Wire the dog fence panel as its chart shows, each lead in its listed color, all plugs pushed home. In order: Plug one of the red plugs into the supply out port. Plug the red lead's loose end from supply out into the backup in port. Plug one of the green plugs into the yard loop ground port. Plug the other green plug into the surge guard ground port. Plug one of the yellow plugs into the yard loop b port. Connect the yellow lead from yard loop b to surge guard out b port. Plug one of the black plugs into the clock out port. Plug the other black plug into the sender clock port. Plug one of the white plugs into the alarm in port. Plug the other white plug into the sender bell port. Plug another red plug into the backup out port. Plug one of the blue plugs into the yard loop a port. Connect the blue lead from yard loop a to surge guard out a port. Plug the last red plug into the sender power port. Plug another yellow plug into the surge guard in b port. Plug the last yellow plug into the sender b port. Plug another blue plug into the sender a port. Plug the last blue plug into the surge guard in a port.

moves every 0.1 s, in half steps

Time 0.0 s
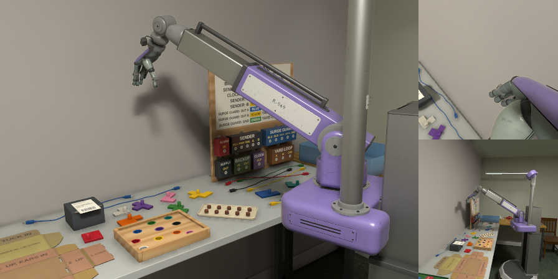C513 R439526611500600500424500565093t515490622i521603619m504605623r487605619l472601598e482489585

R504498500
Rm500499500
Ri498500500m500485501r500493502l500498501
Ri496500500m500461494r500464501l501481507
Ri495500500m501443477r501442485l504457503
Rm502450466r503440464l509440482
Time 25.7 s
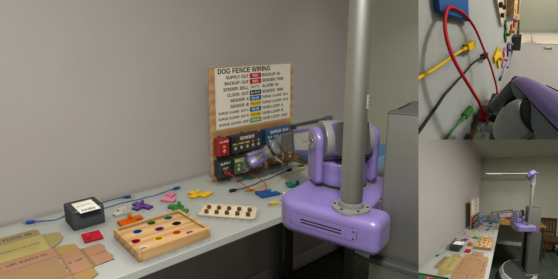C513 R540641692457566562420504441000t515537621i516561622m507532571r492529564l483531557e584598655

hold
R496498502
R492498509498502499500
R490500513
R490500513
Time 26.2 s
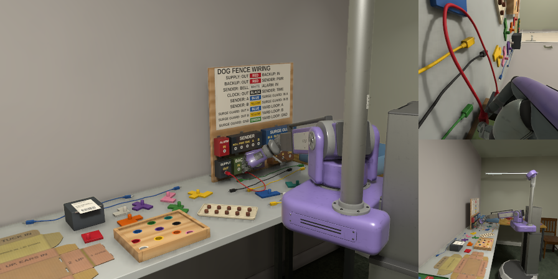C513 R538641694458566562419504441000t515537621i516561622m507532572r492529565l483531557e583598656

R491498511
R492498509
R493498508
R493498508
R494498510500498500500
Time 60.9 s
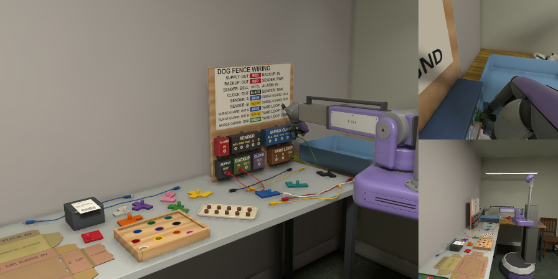C513 R609613756471583548588503547000t510545619i515565623m507533570r492529564l482530557e608572693

hold
R493504503t507518491i505473492
R498502499t502506497i501491498
R499502497t500499500i500501500r500500501
Rr500500499
R501500498t500499500i500499500r500500499
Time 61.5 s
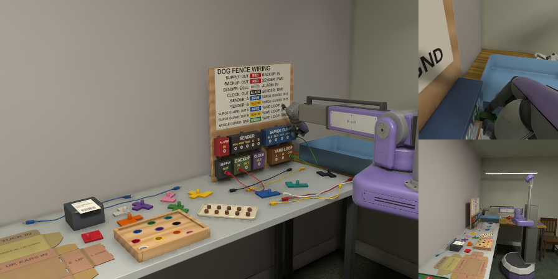C513 R609613756471583548588503548000t510543619i515568623m507533570r492529564l482530557e609572692

R502498497t500499500i500499500r500500499
R504488493t500497500i500501500
R506478490500502500500t500496500i500502500
R509460485500508500500
R511444478500516500500m500500501r500500501l500500501
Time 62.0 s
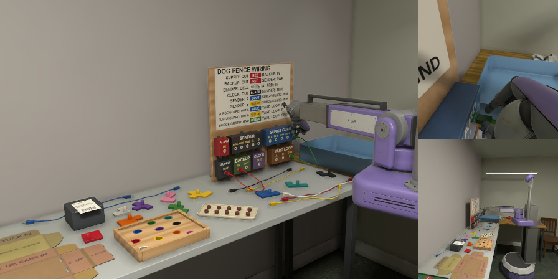C513 R610609754472583549589503546000t510540619i515570623m507533570r492529564l483530557e609568690

R513434466502526501500t502491502i500501500m500502505r499501507l500501505
R512438456502536501500t503490502m500501510r499501505l500500505
R509478447503540499500t504491502i500499500m500500509l500501509
R500524442503542499500i500498500m500502509r500501507l500500504
R496562449503542499500t502497501i500497500m500502507r500501507l501500506
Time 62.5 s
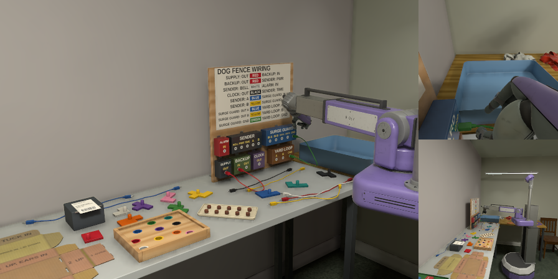C513 R613601743486582556598503519008t514529621i515570623m507534581r492530572l482531564e603562684

R490576459503542499500m500501503l501500505
R489582468503542499500m500501503r500501503l500502505
R487584471503542499500
R489584475503540499500l500501501
R488584477501540498500l500500501
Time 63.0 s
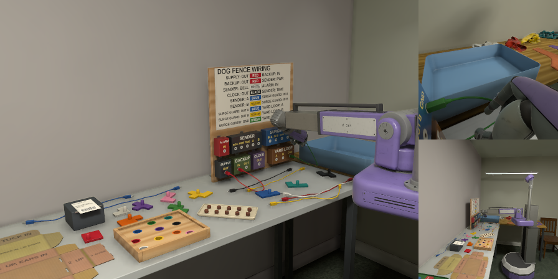C513 R611622735508580560599503483010t515527622i515568623m507536587r492531578l482532570e590580684

R490582478501540498500l500500501
R489578479501538498500
R491566483500530500500
R495552485500520500500
R499530490500510500500
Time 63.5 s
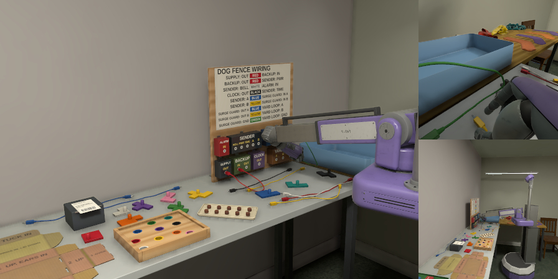C513 R609640730525579556590502457010t515527622i515568623m507536587r492531578l482532570e582597690

R500510496
hold
hold
R517510506499502502500
R533522515499506502500
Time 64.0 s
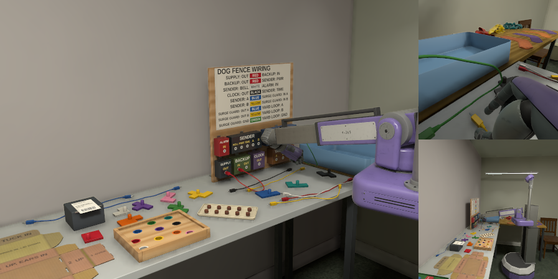C513 R609642730526579556589502455010t515527622i515568623m507536587r492531578l482532570e582599691

R538536518
R529542513500504500500
R517538506
R508530502
R503516499
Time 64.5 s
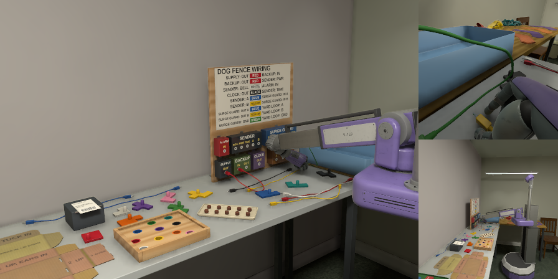C513 R616651733528579555588502452010t515527622i515568623m507536587r492531578l482532570e587607695

hold
hold
Rt499503500i500495499
Rt499505500i500494499
Ri500496500
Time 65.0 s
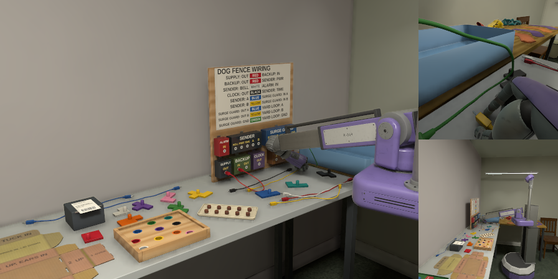C513 R616652733528579555588503452004t516530622i516563622m507536587r492531578l482532570e587607695

Rt499505500i500501500
R501500498t499505500i500501500
Rt499505500i500497500
Rt499505500i500498500
Rt499505500i500499500
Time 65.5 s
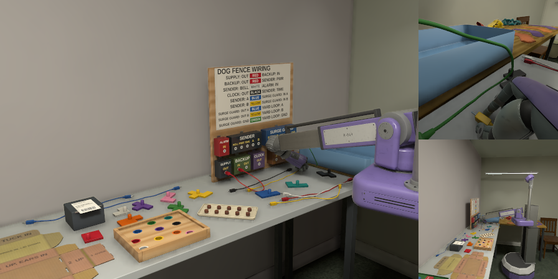C513 R615652733528579555588503452000t516535623i516563622m507536587r492531578l482532570e587607695

Rt499504499
Rt499509496i501492498m500499497r500499497l501500498
Rt500514493i502485496m500498496r500499496l501499496
Rt500512495i502486497m500498496r500499496l502499496
Rt500506498i501493499m500498496r500499496l502499496
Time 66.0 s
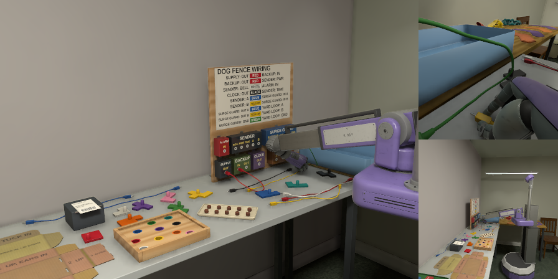C513 R616652733528579555588502452000t516538621i516561622m507534583r492530575l483531566e587607695

Rt500504499i501495499m500498496r500499496l501500496
Rt500505498m500498496r500499496l501499496
Rm500499496r500499496l501500497
Rm500499496r500499496l501500497
hold
Rm500500497r500500496
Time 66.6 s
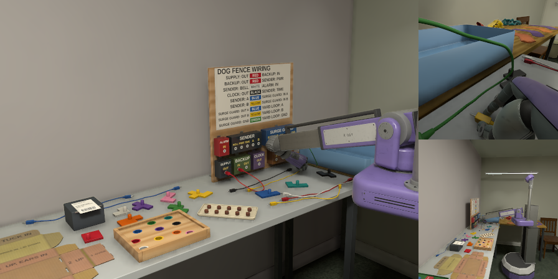C513 R616652733528579555588502452000t516537621i516561622m507532576r492529569l484531560e587607695

R500494500
R500484500
R499466497m500500498r499500497
R496448495
R491428492502498501500
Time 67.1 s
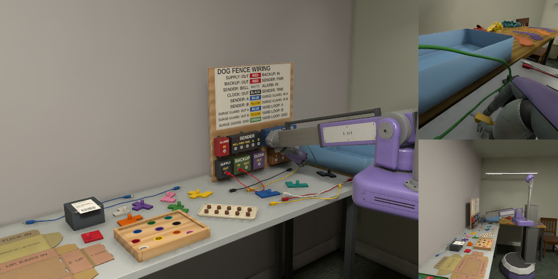C513 R615645733527579555588503452000t515537621i516561622m507532573r492529567l484531559e587602694

R486406489502492501500
R485392486500484500500
R486384485500476500500
R486386485500472500500t502507498i501493499m500500499l500501500
R483384485500470500500t502509497i501492498m500500498r500500497l500500499
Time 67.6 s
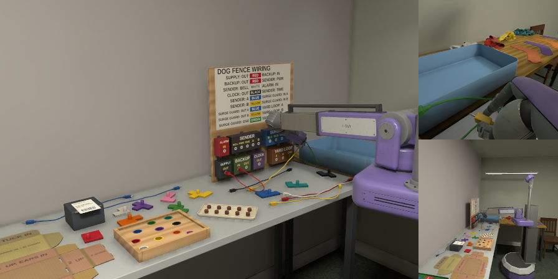C513 R610618730517579558595503468000t516537621i516561622m507532573r492529566l483531558e586580686

R483384485500468500500t502511496i501490497m500500498
R485384486502468501500t502512496i501488497m500500498r500500497
R487386487503470499500t502513495i502487497
R485384486503470499500t502514495i502486496
R485386486500470500500m500500499l501500500
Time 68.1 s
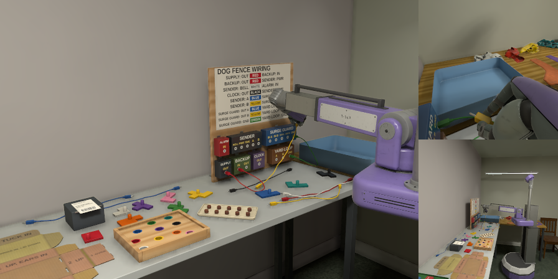C513 R606589726501579561600503494000t516538622i516561622m507532571r492528565l483531557e589555674

R486384489500468500500
R488396500500468500500
R495412516502468501500
R501464526502470501500
R503536525502470501500
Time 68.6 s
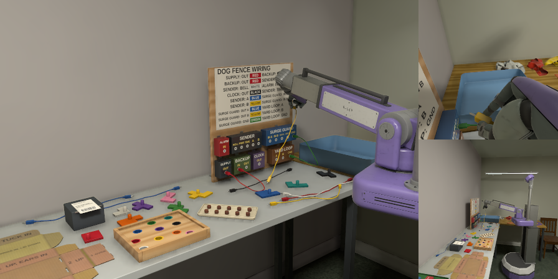C513 R603571729484579559598504521000t516538622i516561622m507533570r492528564l483531557e595537669

R504592521500470500500
R501616517500468500500
R501618514502468501500
R503616511502468501500
R501616510500470500500
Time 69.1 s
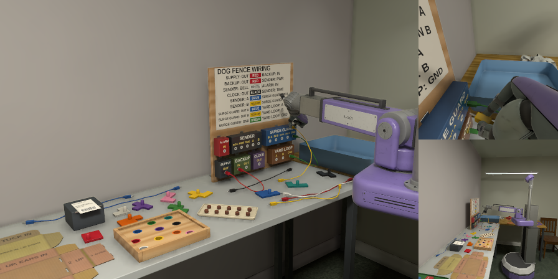C513 R602599733469579553588503547000t516538622i516561622m507533570r492528564l483531557e604559668

R501618510499470502500
R499618509499470502500
R500618507500472500500
R500614507500480500500
R499604506499490502500
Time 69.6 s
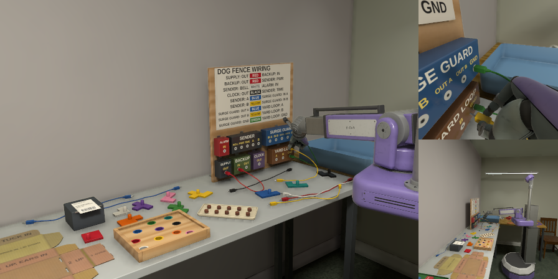C513 R601628736458579545576503565000t516538622i516561622m507533570r492528564l483531557e612583669

R500588504499496502500
R498568503
R499544502
R500520500t502508497i501491498
Rt502504499i500495499
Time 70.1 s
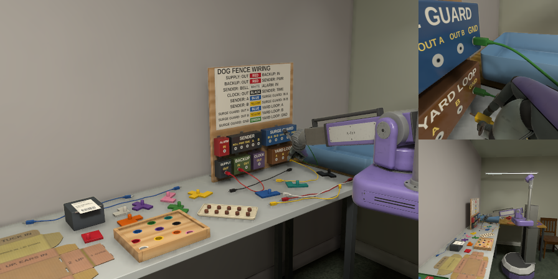C513 R601640736457579544575504566000t516538622i516562622m507532570r492528564l483531557e612596671

Rm500500501l501500501
Rm500500502r500501499l501500502
hold
Rt501508498i501493499r499501500
hold
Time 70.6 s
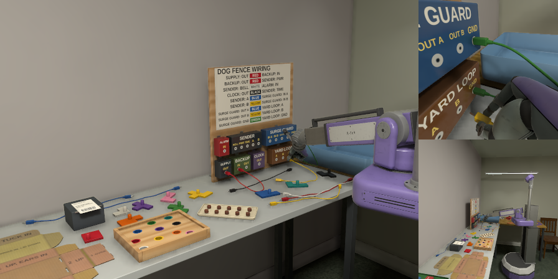C513 R601640736457579544575504565000t517537622i516561622m507532572r492529565l483531557e612596671

hold
hold
hold
hold
R497498505498498499500
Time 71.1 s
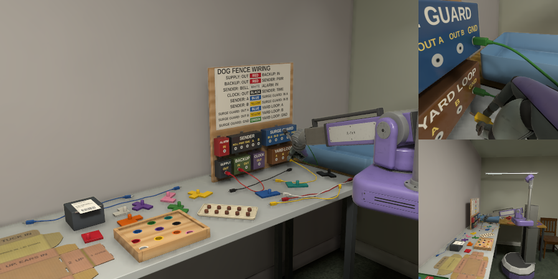C513 R601640736457579544575504566000t517537623i516561622m507532572r492529566l483531558e612596671

R494498510498496496500
R492498514498494496500
R490498513498494499500
R493498512498496499500
R494498510
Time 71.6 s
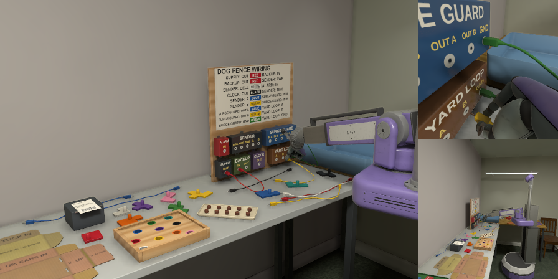C513 R599640740458581541573504568000t517537623i516561622m507532572r492529566l483531558e611595675

R493498508
R493498508
R493498508502506501500
R493500508502512501500
R493500503500510500500
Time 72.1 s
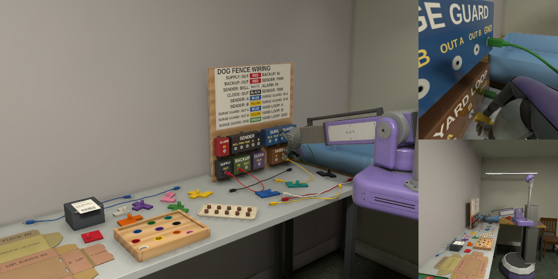C513 R597641742459581543576504565000t516537623i516561622m507532572r492529566l483531558e608595677

hold
hold
R500498500t502509497m500500501
Rl500500502
R502498501500502500500t502513495i502489497
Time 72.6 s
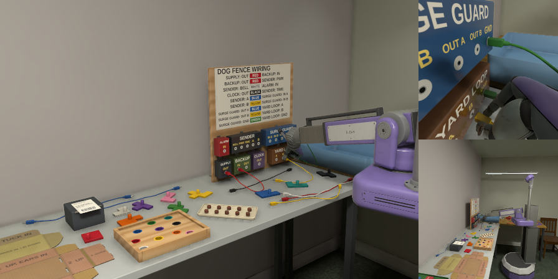C513 R597640742460581543577504564000t516537623i516561622m507532572r492529566l483530558e607595677

R501498503t502516494i502486496m500500499r500500498l501500501
R498498503500504500500m500500498l501500500
R498498503500508500500i502485496r500500497l501500499
R495500504500512500500t503518493i502484495
R491500507500516500500t504520491i503480493m500500499
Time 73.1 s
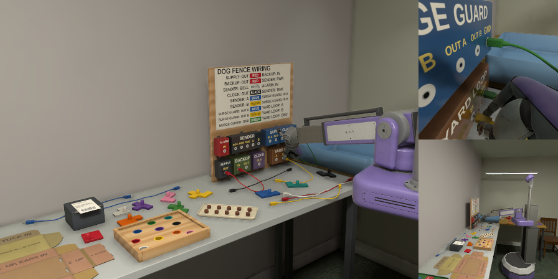C513 R596640743463581546581504559000t515538622i516561622m507532571r492529564l483530557e605595678

R489500507500516500500t505524489i504477492
R486500508500516500500t506526487i505474490
R485502510500512500500t507529485i506471488
R483504509500510500500t508530483i507467485
R482504510502508501500t509529484
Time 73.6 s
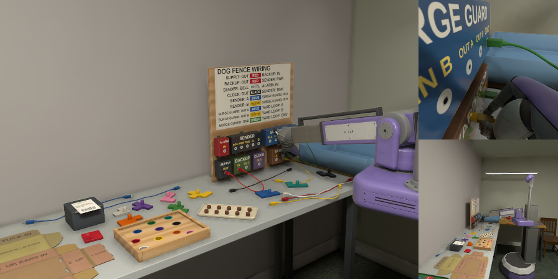C513 R595640744469581550587504549000t513541621i516562622m507533570r492529564l483530557e598595681

R481504512i506467486
R481506512500502500500t507529484
hold
hold
hold
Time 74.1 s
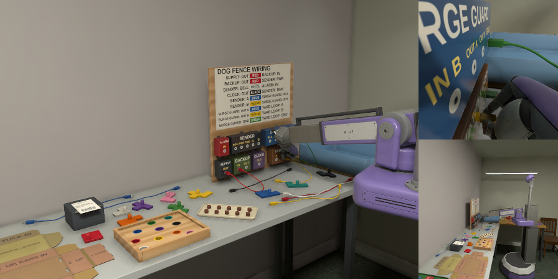C513 R594640744470581551588503546000t510544619i516565623m507533570r492529564l483530557e596596682

hold
R493504503t507520490i504472491r500500499
R501502498t502507497i501490498
R501500498t500499500i499500500r499500500l499500500
Ri497501500r499500500l499500500
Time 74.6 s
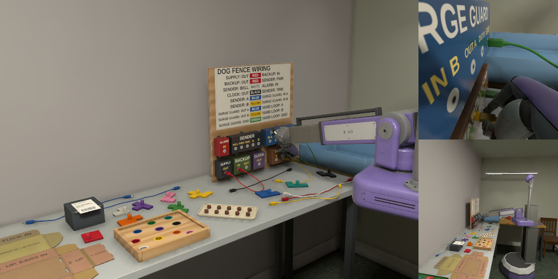C513 R594640744470581551588503547000t509543620i517566623m507533570r492529564l482530557e596595681

R499500497t500499500i499500500r500500499l501500500
R503498495i499500500r501500500l501500500
R505490491t500497500i499502500
R507482488t500496500i499503500
R508474472500496500500i499504500
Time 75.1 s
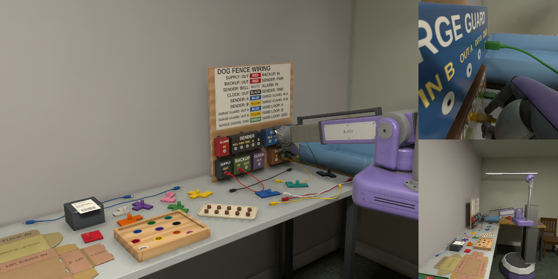C513 R594638742469581550588504548000t510539620i515570623m507533570r493529564l482530556e597594680

R505470452498490499500t501498500i500501500m500500503r499500502l500500502
R493472426495482497500t503492501r499499505l500500506
R481480407493476496500t504491502i500499500m500502510r499501509l500501509
R472488399491472495500i500498500m500501507l500501506
R467494396492472493500t502496501m500500508r500502506
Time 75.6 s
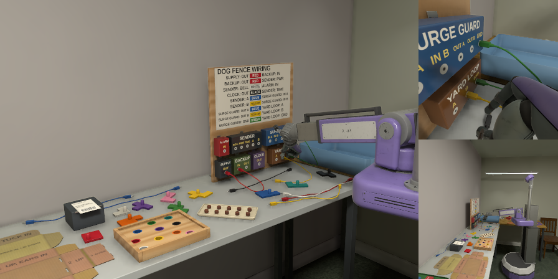C513 R591633722464584540578503562006t513530622i515569623m507534579r491530573l482531565e601588662

R462500396492470493500i500497500m499501506l500501502
R462506396492470493500t501499500r500501504l500501506
R461510397492470493500m500501503
R460514399492470493500m500501502
R462518407494472494500m500501502
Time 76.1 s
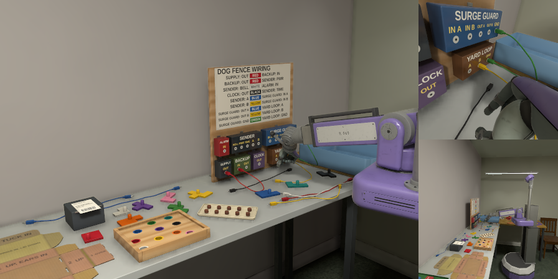C513 R580636696461588526560503580007t515529622i515567623m506535585r492531578l482532570e600587640

R467524419494474494500m500502502
R476526439496482495500
R484524457497488498500
R491516476498494499500
hold
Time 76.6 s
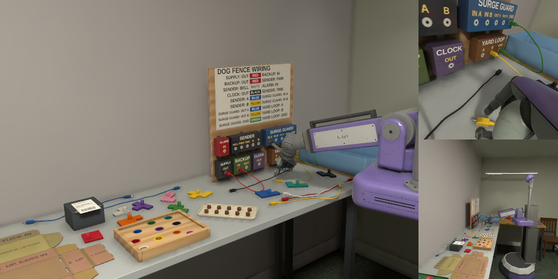C513 R575641683461590520550502586008t515529622i515567623m506536587r492531578l482532570e599590629

hold
hold
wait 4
R509512512
R515526525
R517538526
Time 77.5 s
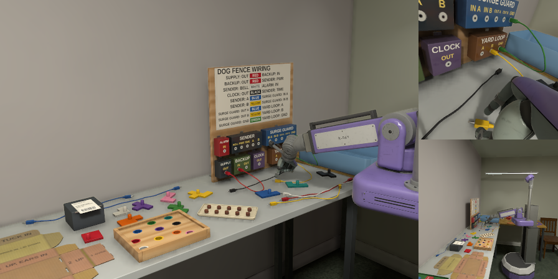C513 R577645687461590520550503586008t515529622i515567623m506536587r492531578l482532570e600592631

R512542519502498501500
R507538509
R503528502500500500500
R502514501
hold
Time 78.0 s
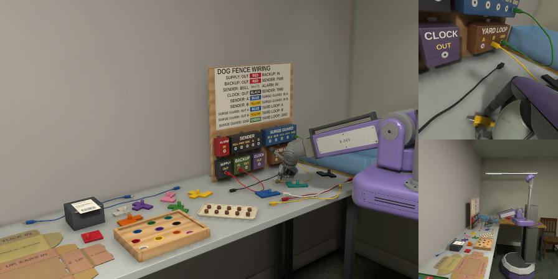C513 R578652688461590520550503587008t515529622i515567623m506536587r492531578l482532570e601599634

hold
Rt500501501i500498500
Rt500504500i500495499
Rt500505500i501495499
Rt500505500
Rt500505500i500502500
hold
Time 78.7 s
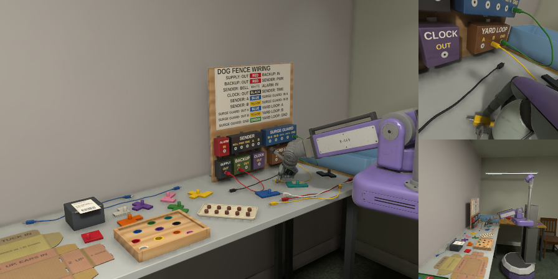C513 R578652688461590520550503587000t515534622i516562622m506537587r492531578l482532570e601599634

Rt499504500i499504501
Rt499505500
hold
Rt499505500i500497500
Rt500505499i501495499
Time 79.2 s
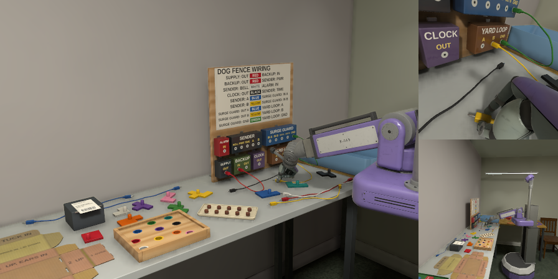C513 R578652688461590520550503587000t516539623i515566623m506537587r492531578l482532570e601599634

Ri501495499
Rt500507497i501495499m500499499r500500499
Rt500513494i501489498m500498496r500499496l501500497
Rt501518491i502484496l502499496
Rt500512495i501489498m500498496r500499496
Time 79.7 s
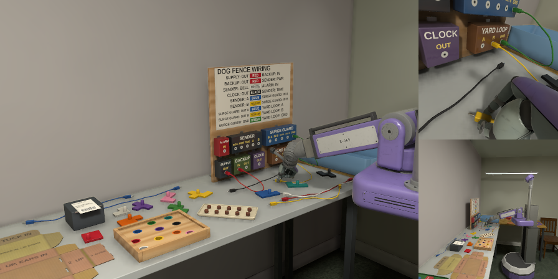C513 R578652688461590520550503587000t516541622i516563622m506536585r492531576l482532567e601599634

Rt500507498i501494499m500498496r500499496l502499496
Rm500498496r500499496l501499496
Rt500507497m500498496r500499496l501499496
Rm500498496r500499496l501500497
R500494500m500499496r500499496
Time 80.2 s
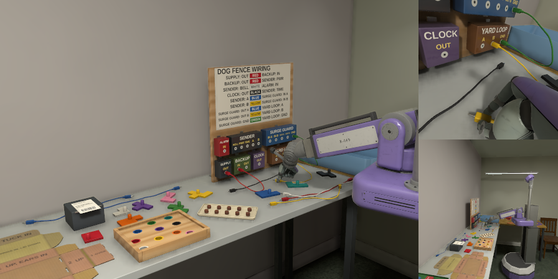C513 R578652688461590520550503587000t516540622i516563622m506534581r492529571l484530561e601599634

R500486500m501499496r500499496l500501499
R504470505m501499496l500501499
R511456513m500499496r500500497
R521442527500506500500m500499496
R533432543500514500500
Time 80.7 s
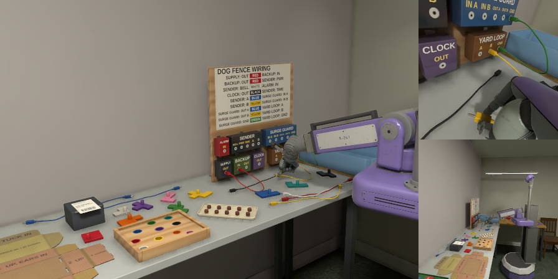C513 R580644691461590520551503586000t516540622i516563622m507533576r492528567l483531559e602593635

R543426556500520500500m500500497r500501498
R548428564500522500500t501509497i501492499m500500497
R551434570502524501500t501511496i501490498m500500497r500500497l500500499
R552438576502524501500t501513495i501489497m500499497r500500496
R553444579500524500500t501515494i502488497
